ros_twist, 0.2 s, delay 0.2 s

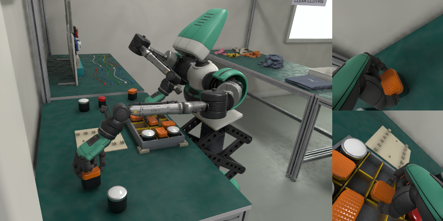R 407 65 65, 0 -1 -100, 100 -9 0, 26, tips 14 18 124, 15 74 126, 6 45 63, -10 43 55, -22 42 51. L 756 356 70, 0 1 -100, -100 -10 0, 36, tips 15 -12 124, 15 -81 125, 6 -44 71, -10 -40 63, -21 -39 57. Camera 864 1050 590, -43 -81 -40, -89 45 5

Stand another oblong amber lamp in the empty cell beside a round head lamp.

right_twist: {linear: {x: -0.001, y: 0.001, z: 0.046}, angular: {x: 0.00, y: 0.00, z: 0.00}}
right_gripper: {position: 0.035}
right_thumb: {thumb_x: 0.000, thumb_y: -0.022, thumb_z: 0.000}
right_index: {index_x: 0.000, index_y: 0.024, index_z: 0.000}
right_middle: {middle_x: 0.000, middle_y: -0.003, middle_z: 0.016}
right_ring: {ring_x: -0.001, ring_y: -0.002, ring_z: 0.007}
right_little: {little_x: -0.002, little_y: -0.005, little_z: 0.005}
left_twist: {linear: {x: -0.087, y: -0.072, z: 0.175}, angular: {x: 0.00, y: 0.00, z: -0.04}}
left_gripper: {position: 0.021}
left_thumb: {thumb_x: -0.005, thumb_y: -0.004, thumb_z: 0.000}
left_index: {index_x: 0.000, index_y: 0.000, index_z: 0.000}
left_middle: {middle_x: 0.000, middle_y: 0.000, middle_z: -0.009}
left_ring: {ring_x: 0.000, ring_y: 0.000, ring_z: -0.006}
left_little: {little_x: -0.003, little_y: 0.001, little_z: -0.007}
